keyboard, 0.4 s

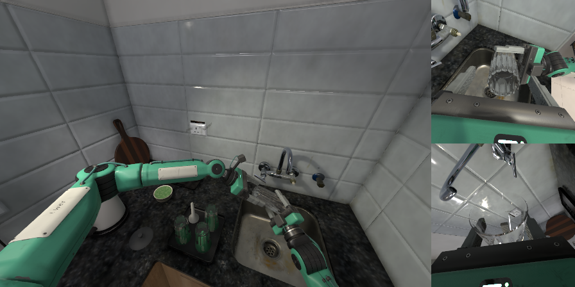R 239 493 425, -23 -15 96, -51 86 2, 68. L 175 451 420, 86 50 -10, -11 -2 -99, 102. Base. Camera 696, 0 47 88, 100 0 0

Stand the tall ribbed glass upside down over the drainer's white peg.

R> x17 L> d20 f12 s2 x37
